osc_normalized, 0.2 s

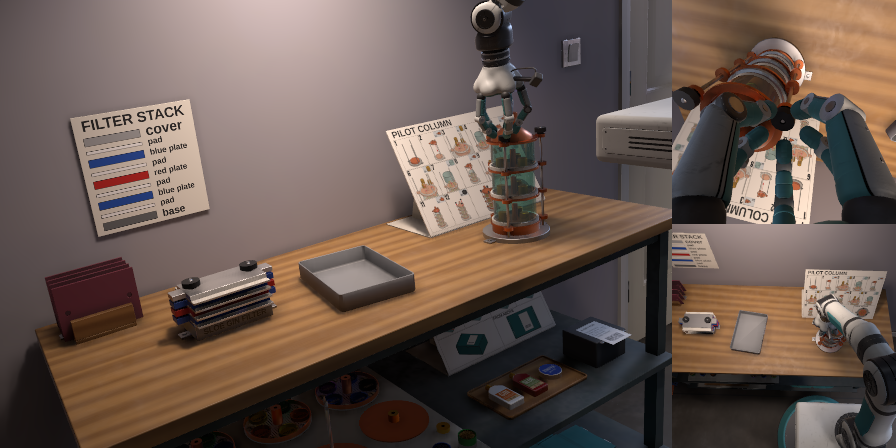R 511 80 272, 9 -16 -98, 73 69 -4, 34, tips 0 -25 147, 24 -8 146, 15 20 146, -15 20 146, -24 -8 146. Base. Camera -537 1117 515, 84 -46 -28, -51 -85 -12

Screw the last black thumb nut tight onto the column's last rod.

[-0.006, -0.001, 0.000, -0.065, 0.093, 0.618, 0.57, 0.000, 0.000, 0.000, 0.000, 0.000, 0.000, 0.000, 0.000, 0.000, 0.000, 0.000, 0.000, 0.000, 0.000, 0.000, 0.000, 0.000, 0.000]
